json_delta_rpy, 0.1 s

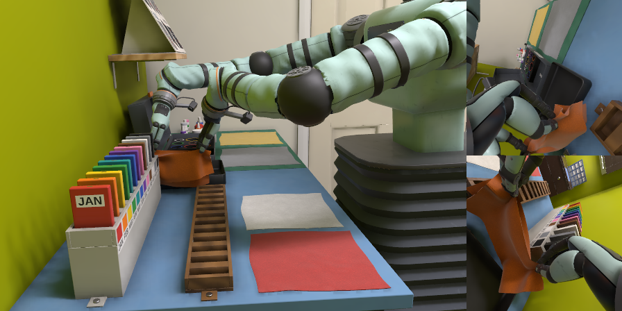R 651 -104 122, 37 0 -93, 0 100 -1, 0, tips 15 42 102, 18 54 104, 4 44 104. L 521 -81 120, 41 0 -91, 1 100 0, 0, tips 12 -24 104, 17 -36 103, 3 -35 104. Base. Camera 487 886 345, -4 -97 -25, -100 5 -3

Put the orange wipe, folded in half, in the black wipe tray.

{"right": {"position": {"x": -0.4, "y": -0.3, "z": -0.5}}, "left": {"position": {"x": 0.3, "y": 0.4, "z": -1.3}}}
